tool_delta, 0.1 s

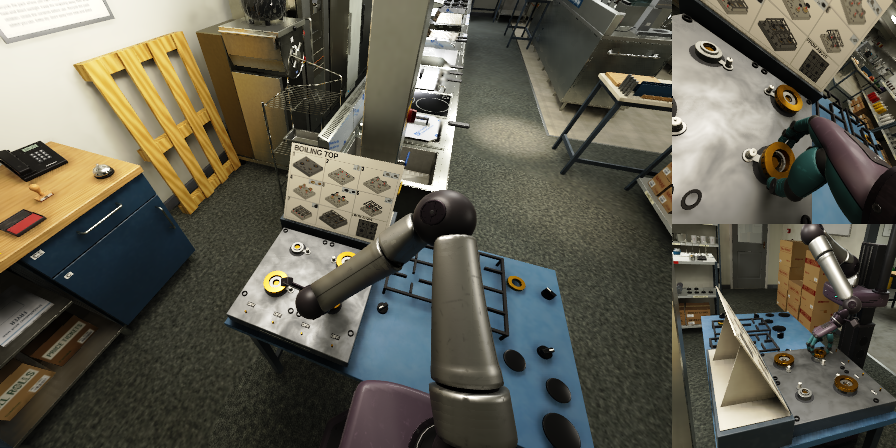R -13 784 371, 0 100 0, 50 0 87, 52, tips 16 12 124, 24 78 125, 7 79 125, -10 42 56, -22 42 51. Base. Camera 885, 0 75 66, 100 0 0

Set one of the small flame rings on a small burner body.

R501500503500500500486t502529494i499485498m500486497r500500500l501500500 B500500500
